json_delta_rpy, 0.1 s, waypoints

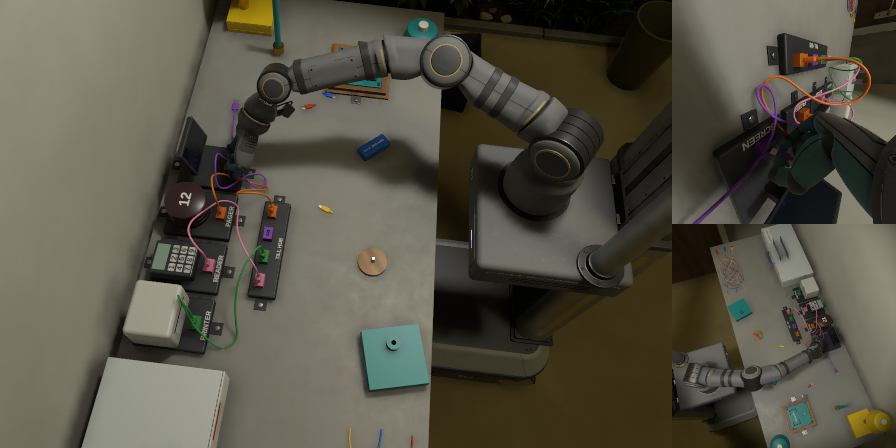R 697 13 41, 64 -11 -76, -11 97 -23, 2, tips 14 28 91, 15 47 92, 5 38 52. Base. Camera 437 622 1047, 2 -44 -90, -99 -12 4

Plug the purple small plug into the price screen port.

{"arm": {"position": {"x": 1.2, "y": 0.7, "z": -3.9}, "rotation": {"roll": -0.5, "pitch": 0.7, "yaw": 0.2}, "grip": 0.00, "thumb": {"thumb_x": 1.0, "thumb_y": 9.9, "thumb_z": -4.3}, "index": {"index_x": 1.6, "index_y": -9.2, "index_z": -5.3}, "middle": {"middle_x": 0.0, "middle_y": 0.2, "middle_z": 0.5}}, "base": {"forward": 0.0, "left": -0.4, "turn_left": 0.0}}
